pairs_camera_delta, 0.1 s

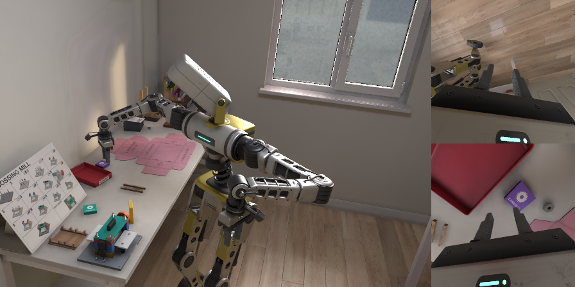R -587 80 2039, -6 90 44, -52 -40 75, 44. L 56 320 1270, -7 89 45, -69 28 -66, 40. Base. Camera 1072, 6 -90 -44

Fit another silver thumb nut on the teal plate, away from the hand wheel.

R: position x=-15 y=-16 z=+49 rotation rx=+0.9 ry=-5.8 rz=-2.8 | L: position x=+0 y=+0 z=+0 | base forward=+0 left=+0 turn_left=+0.0
